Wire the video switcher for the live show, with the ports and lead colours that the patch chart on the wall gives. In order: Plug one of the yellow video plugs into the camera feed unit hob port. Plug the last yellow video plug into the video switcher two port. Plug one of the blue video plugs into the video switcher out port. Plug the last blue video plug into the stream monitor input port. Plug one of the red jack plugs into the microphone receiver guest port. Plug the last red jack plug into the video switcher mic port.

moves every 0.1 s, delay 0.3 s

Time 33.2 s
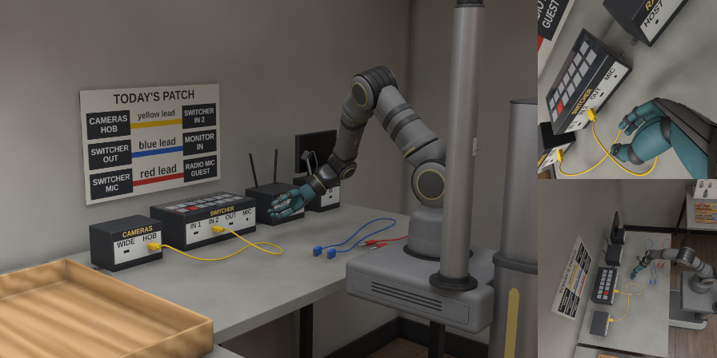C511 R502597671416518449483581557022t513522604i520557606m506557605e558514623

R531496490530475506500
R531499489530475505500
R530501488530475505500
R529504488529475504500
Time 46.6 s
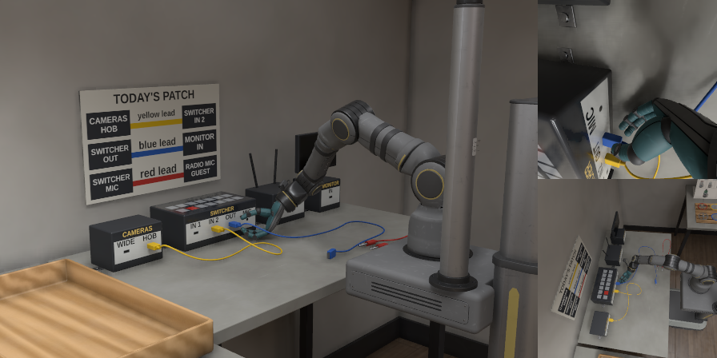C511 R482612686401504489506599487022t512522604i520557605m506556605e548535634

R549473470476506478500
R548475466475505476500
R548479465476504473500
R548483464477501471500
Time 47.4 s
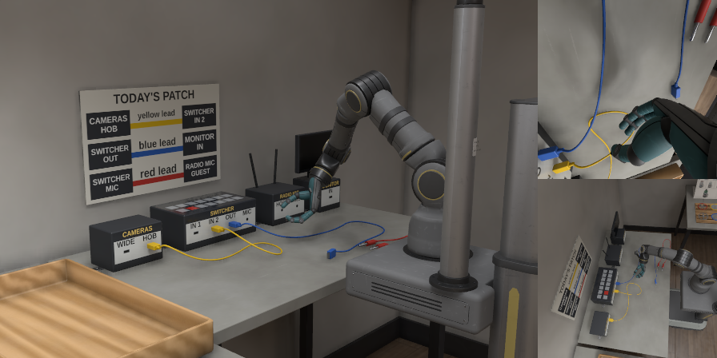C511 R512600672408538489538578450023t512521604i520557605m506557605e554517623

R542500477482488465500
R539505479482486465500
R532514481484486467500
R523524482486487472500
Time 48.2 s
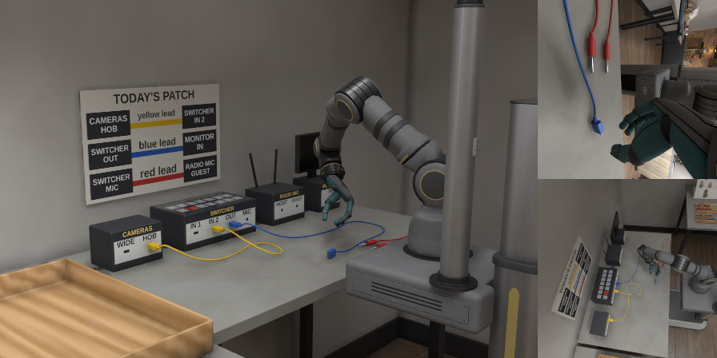C511 R539602654456577453582512444023t512521604i520557605m506557605e547522621

hold
hold
hold
hold
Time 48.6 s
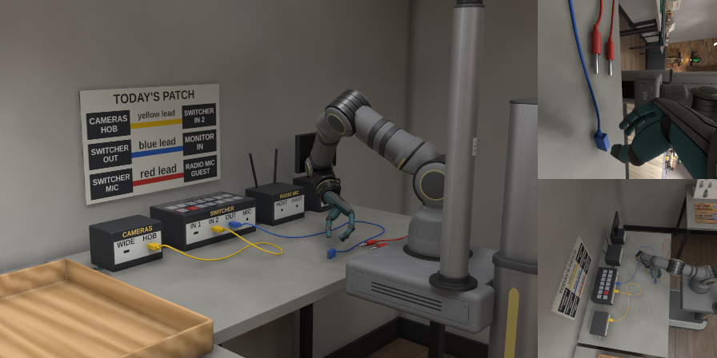C511 R540611650467578446585500448023t512521604i520557605m506557605e542529623

R498506497
R497513495500501499500
R496517493
R496518493
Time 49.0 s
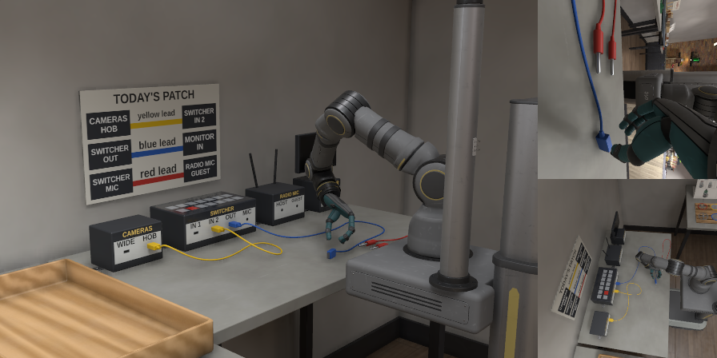C511 R540612650467578446585500448023t512521604i520557605m506557605e542530623

R496516493500501500500
R496514493
R497510495
hold
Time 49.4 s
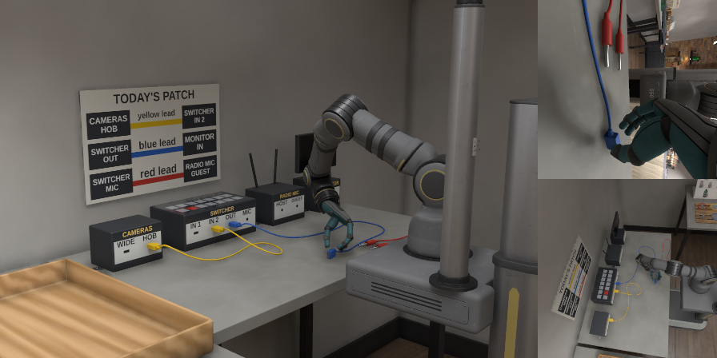C511 R539617648467578447585499447023t512521604i520557605m506557605e541531623

hold
Rt500503500i500497500m500498500
Rt500505500i500495500m500495500
hold
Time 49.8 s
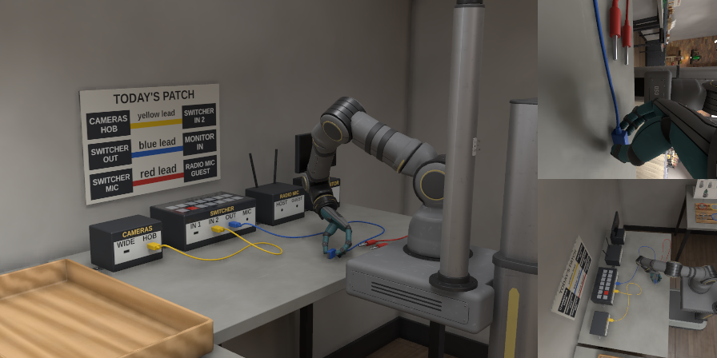C511 R538620647467578447584499446023t512521604i520557605m506557605e540533623

Rt500504500i501495500m500495500
Rt500504500i501495500m500495500
Ri500495500m500495500
Rt500504500i500494500m500495500
Rt500499500i500494500m499500500
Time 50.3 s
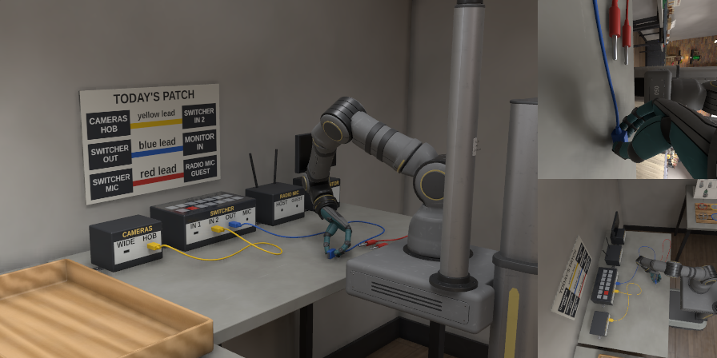C511 R538620647467578447584499446014t512526604i520553605m506552605e540533623

Rt501504499i500497499m500498499
Rt501513496i499495497m499495497
Rt502520493i498492496m499491496
Rt502520492i498491496m499491495
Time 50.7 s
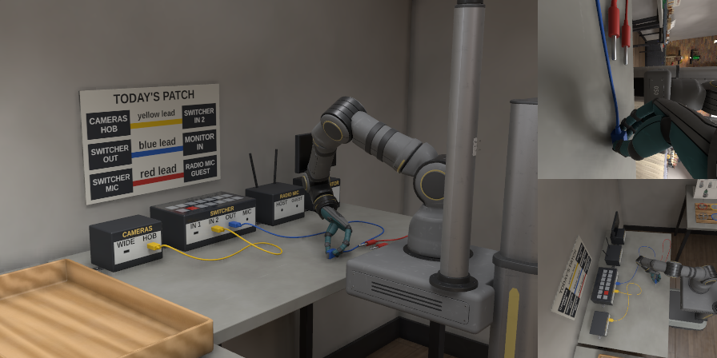C511 R538619647467578447584499446009t512527605i520549606m506549606e540533623

Rm500490496
hold
hold
R500490500
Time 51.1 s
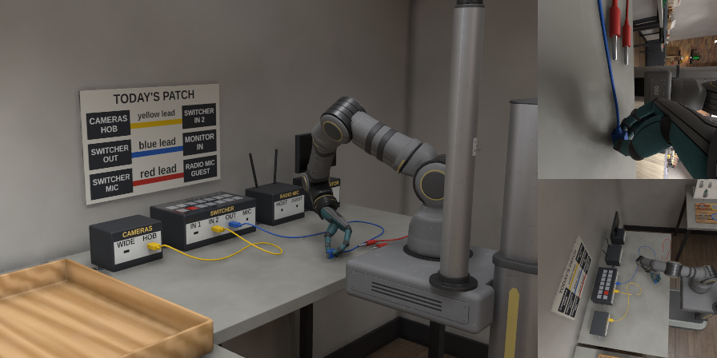C511 R538620647467578447584499446007t512529604i519549605m505548605e540533623

R500478502501501501500
R502467508507504503500t502516494i499492497m499492496
R504462516513509505500t501513496i499493498m499493497
R507464529520515508500
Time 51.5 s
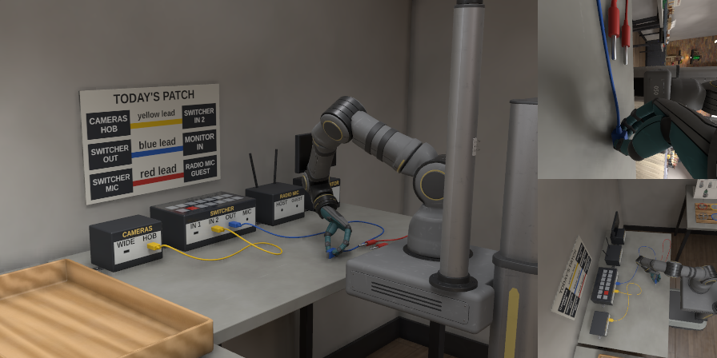C511 R538617647467578447584500446006t512529604i519549605m506548606e541531623

R510469540525519511500
R512476549528522512500
R514482554529524512500t501515495m499493496
R515486557529526512500t502517494i499492497m499492496
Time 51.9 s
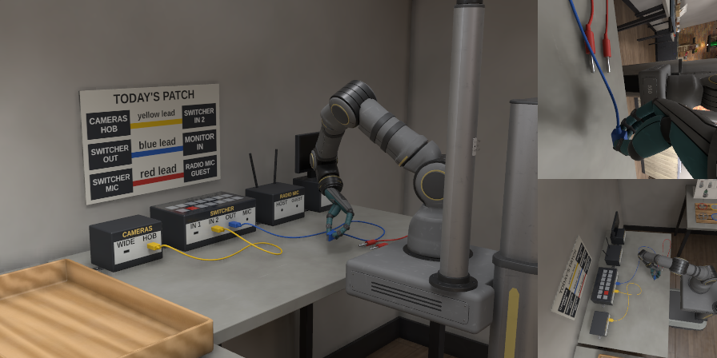C511 R539608653457582463578513439007t512529604i520548606m506548606e545523620

R516489559528526511500t502518493i499491496m499491495e516487498
R517491560527527510500t502519492e513491501
R518493561527527509500e510495503
R519495563527528508500e508497505
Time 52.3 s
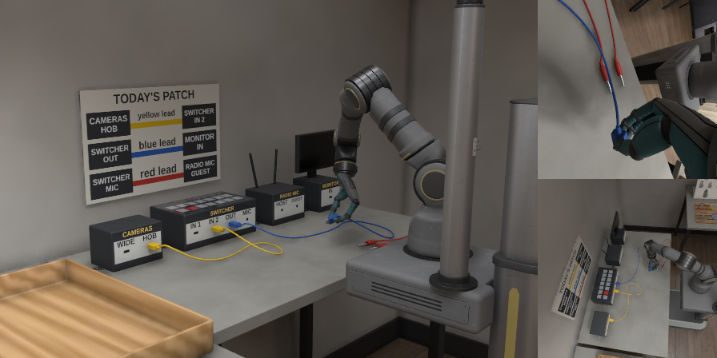C511 R542602671442581502557543430007t513529604i520548606m505548605e552515618

R520497564527528507500e505501508
R520499564526528505500
R521502564526527503500
R520505564526527501500
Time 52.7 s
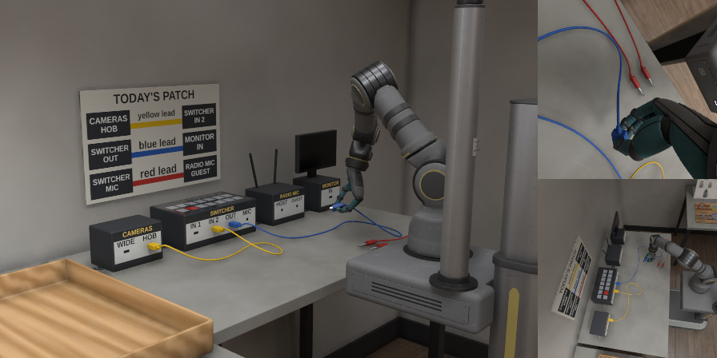C511 R548600691441569541531567433006t513529604i521548605m505548605e556513618

R520508565527527500500
R518512565527526498500
R517515564527525497500
R514519562527524495500e487535525
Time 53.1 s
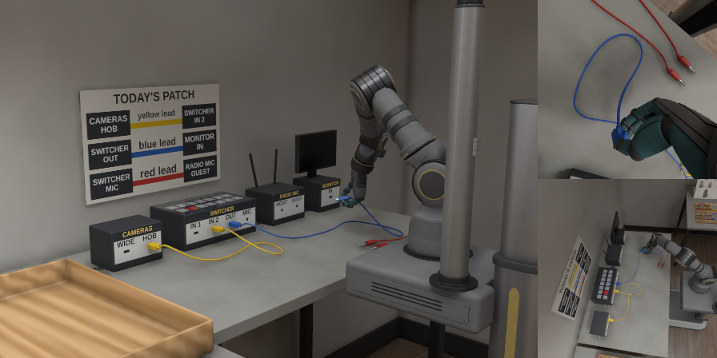C511 R555600712456551574511585448006t513529604i521548605m505548605e556515622

R511522560527523494500e485543526
R507525556526521493500
R502526553524519492500
R495525551522517492500
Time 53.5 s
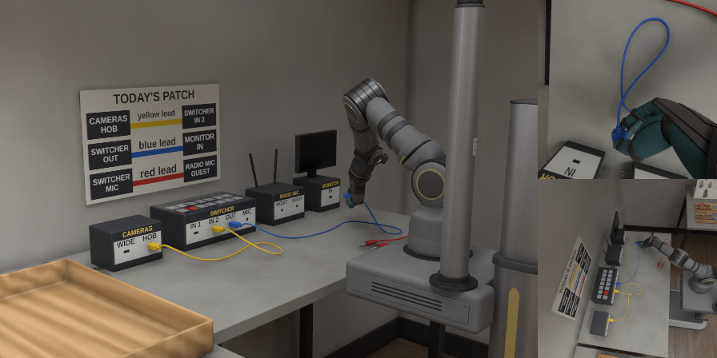C511 R561603733480527594504596473006t513529604i521548605m505548605e554523629

R486525549520515493500
R479520542515510496500
R476513533510506498500
R482506521
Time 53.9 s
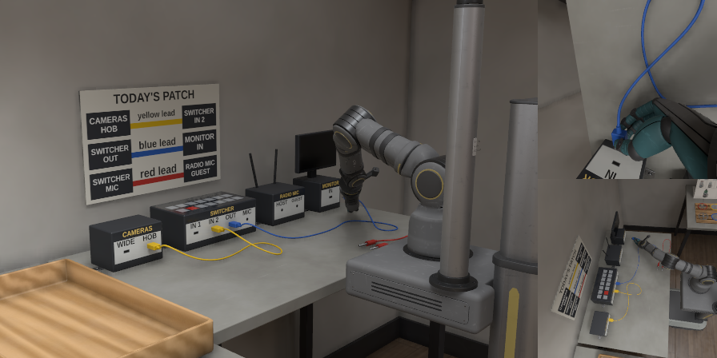C511 R563609751501503600509600497006t513529604i521548605m505548605e549539638

hold
hold
Rt501516494i498492497
Rt501514496i498493498m500492497
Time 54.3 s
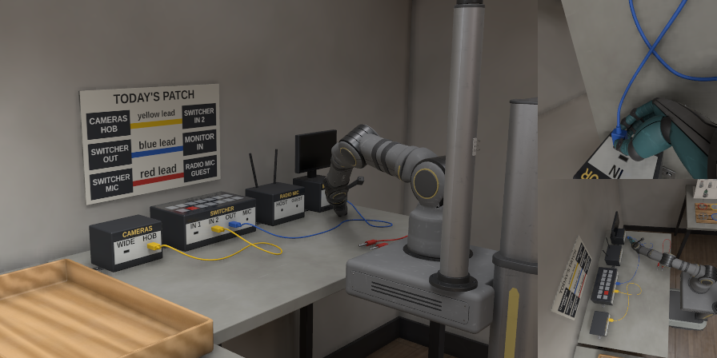C511 R557613761509492599512599507006t513529604i521548605m505548605e554552645

Rt501516494i498492497m499492496
R500500501499500501500t502519493i498491497m499491496
R500500501496500503500t502518494i498492497m499492496
R498499501492501505500t502519492i498491496m500491495
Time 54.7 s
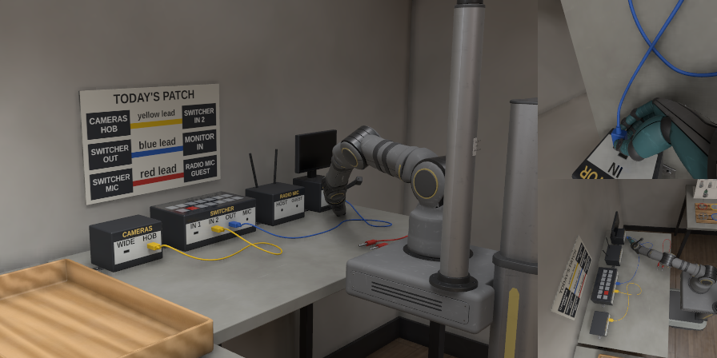C511 R556613762509491599512599508007t512529604i520548605m506548605e555553646

R497498502489500506500t501513496i499493498m500494497
R497497502489500507500t501515494m499493496
R496496503491500506500t501518493i499492497m499492496
R496496504t501516494i499493497m499492496
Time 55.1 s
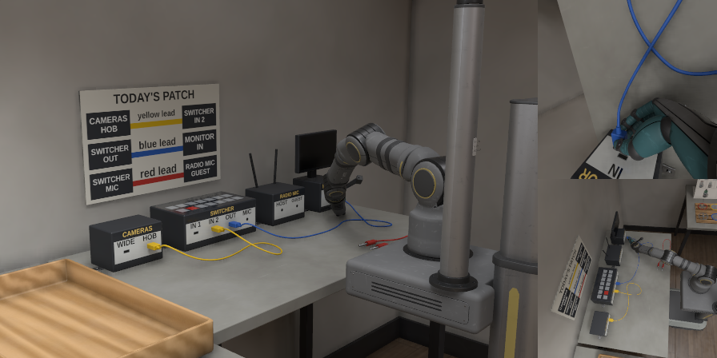C511 R556613762509497599509600503006t513529604i519548605m506548605e558551648

R496497505t501513496m499493497
R495498505m499493497
R495499505500499500500
R495499504t501514495i498494498
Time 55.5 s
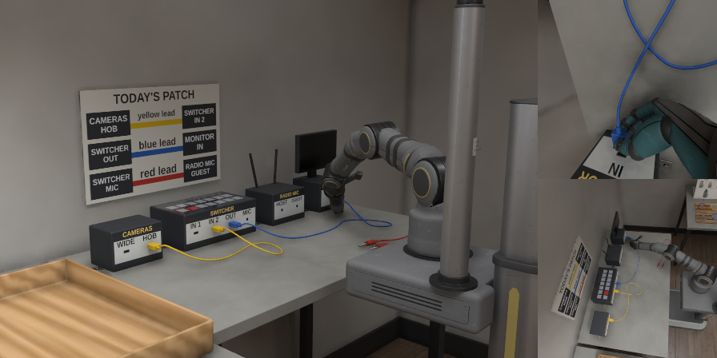C511 R555613763510506599503600493007t512529604i520548605m505548605e567549651

Rt501515495
Rt500517494i498492497m500492496
Rt500518493i498491497m499491496
Rt500519492i498490496m499491495
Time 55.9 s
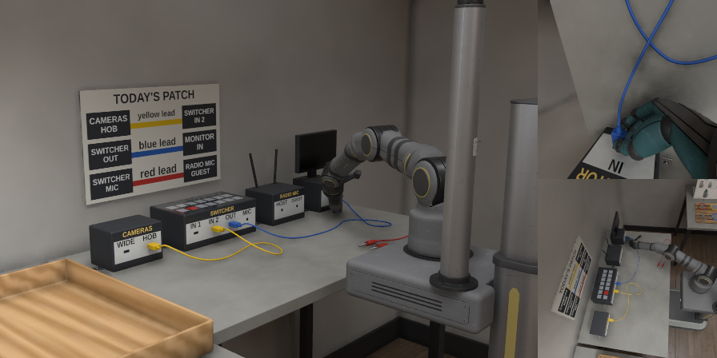C511 R554613764509507599503600493007t513529604i520548605m505548605e568551652

Rt500519493
Rt500518493
R498499503
R499499501
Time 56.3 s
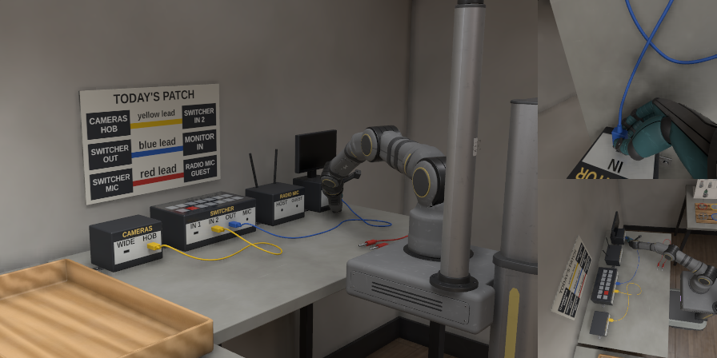C511 R554613764509507599503600493006t514529604i519549605m505548605e568551652

R502499499
R504499497
R506499495
Rt500516494i499491497m500492496
Rt499513496i500493498m500493498
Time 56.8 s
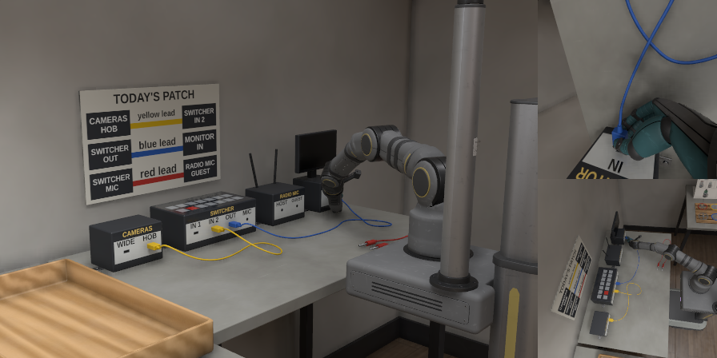C511 R554613763509507599503600493006t513529604i519549605m505548605e568550652

hold
R501500499m499493497
hold
hold
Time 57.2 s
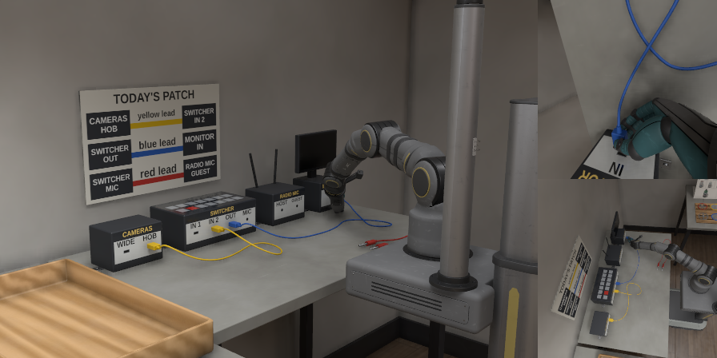C511 R555613762509506599503600493007t512529604i520548605m506549606e567548651

R501500499500498503500
R502500498500497505500
R503499498500497505500t502514495i498495498m499492496
hold
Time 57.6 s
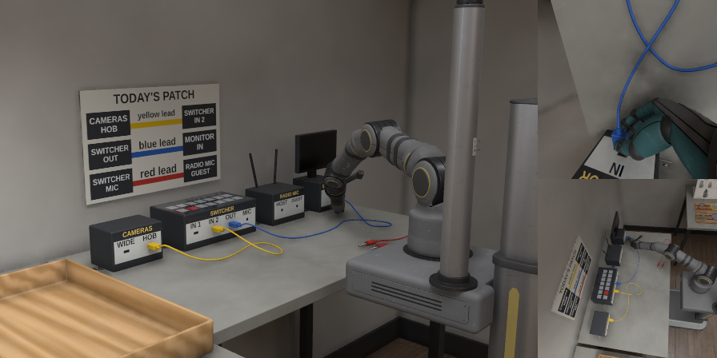C511 R555613762509506599503600493007t511528604i520548605m506549606e567547651

R501499499500499502500
hold
R500500500
hold
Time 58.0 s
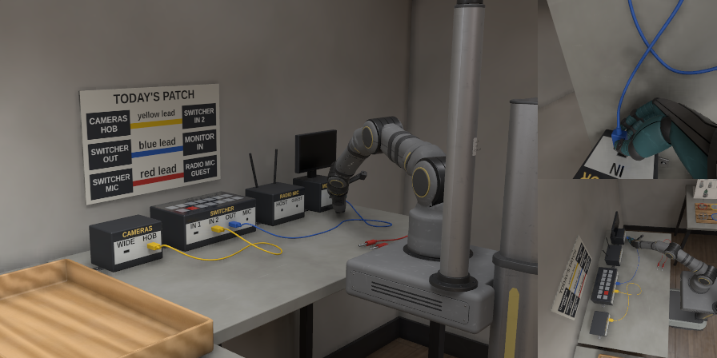C511 R556613762506506600499600494007t511529604i520548605m505549605e568545651

R500500500501500500500
R500500501502500498500
R498500502503500496500
R497499503503500496500
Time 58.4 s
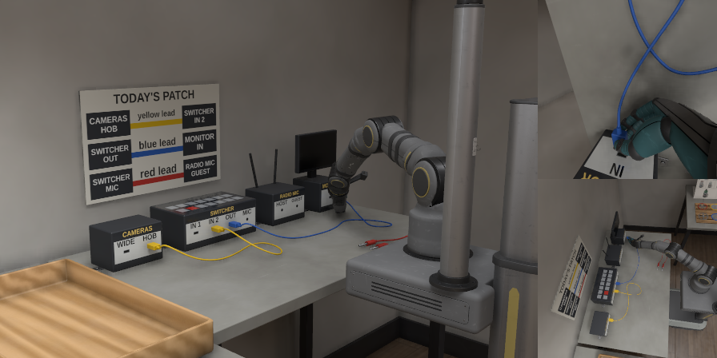C511 R556613762505507600498600494007t512529604i519548605m505549605e569545651

R497499503
R496498504
R496498504
R495499505
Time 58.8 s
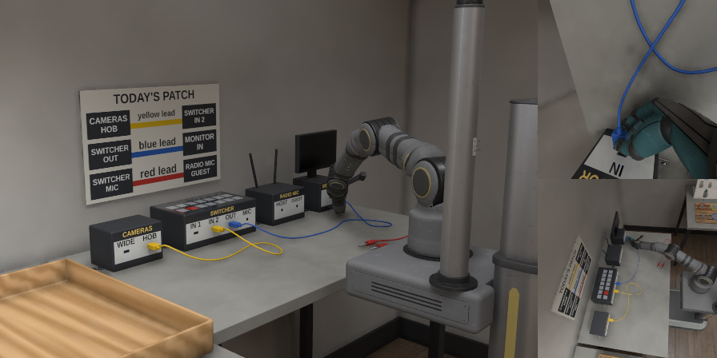C511 R555613762505504600501600496007t512529604i519548605m505549605e566546650

R495500504
hold
Rt501514495i499493498
R498499502t501516494i499492497m499491496
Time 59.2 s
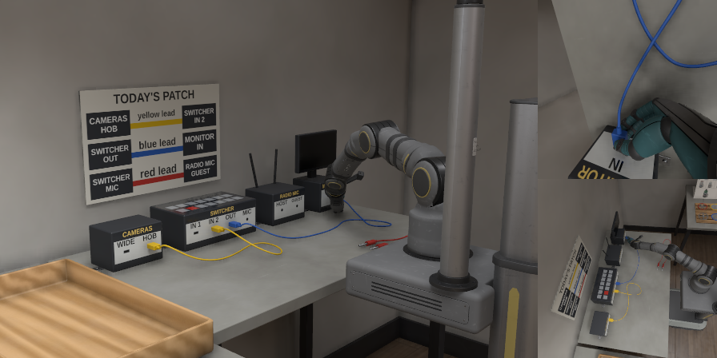C511 R554612763506503600502600497007t512529604i519549605m505548605e566548651

Rt501518493i499491497m499490495
Rt501519493
hold
Rt502520491i498490496m500489494
R498499502t502522491i498489496m500488494
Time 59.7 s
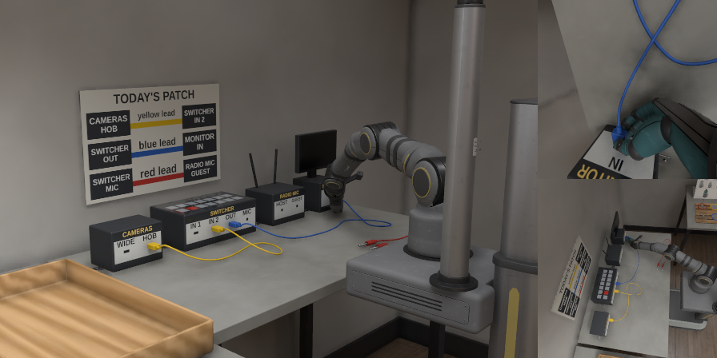C511 R554612764506503600502600497006t513529604i520549605m505548605e567549651

R497498503t502522490
R496498504
R495498505
R494498505
R493497506
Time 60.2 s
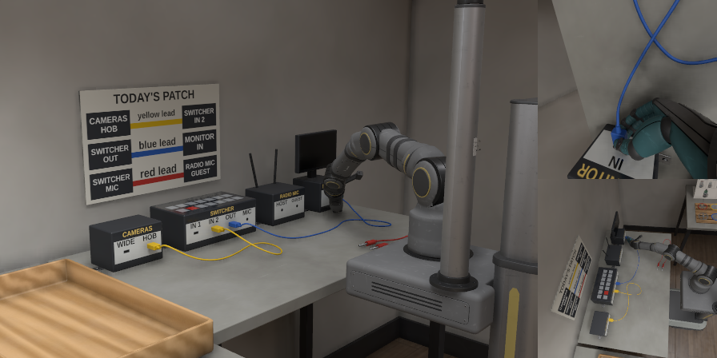C511 R554612764506503600502600497006t513529604i521548605m507548605e567549651

R493497506
R493497506
R492498507501499501500
R492498507
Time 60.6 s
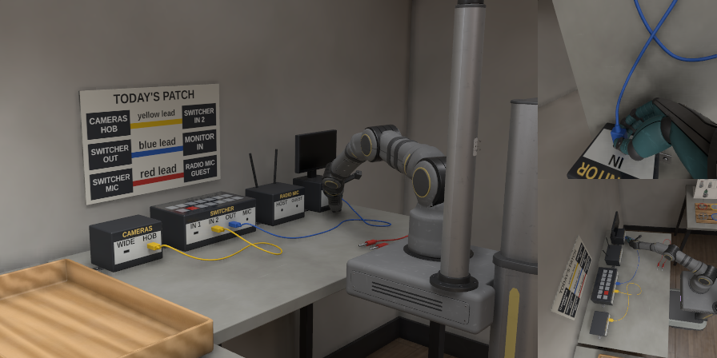C511 R553612765506504600502600496006t514530604i521549606m507549605e567551652

hold
R495497506t500521491i497488495
hold
Rt501521491m498488495
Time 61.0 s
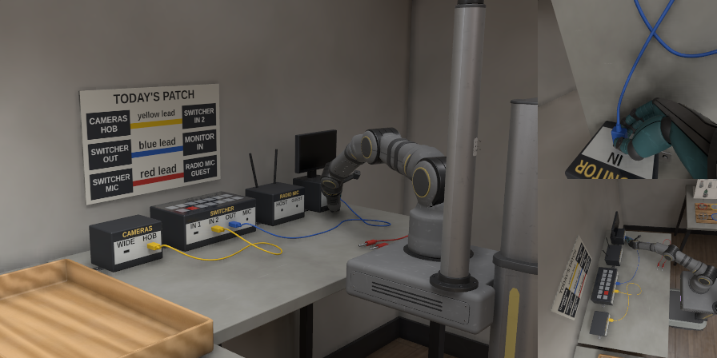C511 R552612765506504600502600496006t514530604i521549606m507549605e568552652

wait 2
R498498503
R500498500
R502499498
R504499497
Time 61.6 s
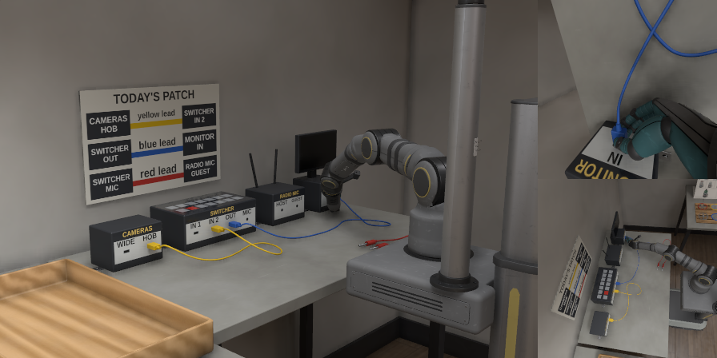C511 R552612765506504600502600496006t515530604i521549606m507549605e568553652

hold
R503499498
hold
hold
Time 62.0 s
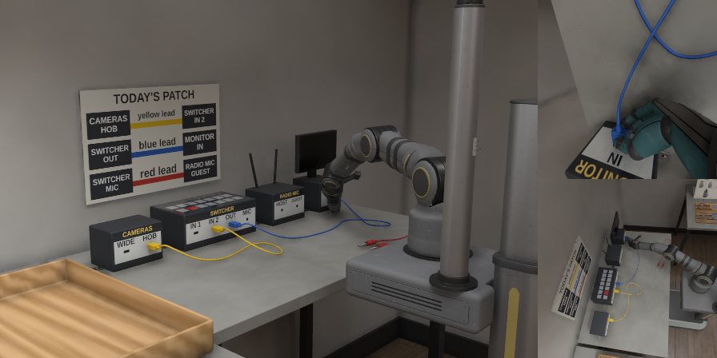C511 R552612765505503600502600497006t514530604i521549606m507549605e567551652

hold
R502499499t502517494i498491497m498491496
Rt501506498i499497499m499497499
Rt500499500i500501500m500501500
Rt500499500i500502500
R501499500t500499500i500502500m501502500
